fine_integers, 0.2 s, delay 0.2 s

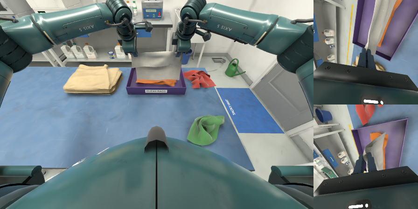R 638 -107 217, 52 3 -85, -85 -2 -52, 12. L 634 107 216, 52 -3 -85, -85 0 -52, 3. Base. Head 0 52. Camera 105 0 468, 62 0 -78, 0 -100 0
63843,-10699,21654,-19278,18809,-5144,1158,63425,10712,21603,-19181,19295,-5750,257,0,0,0,-13,8995

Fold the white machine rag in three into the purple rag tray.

64610,-10711,19089,-18931,18488,-5482,548,64259,10672,19019,-18804,18958,-6218,316,-10,14,0,-38,8994
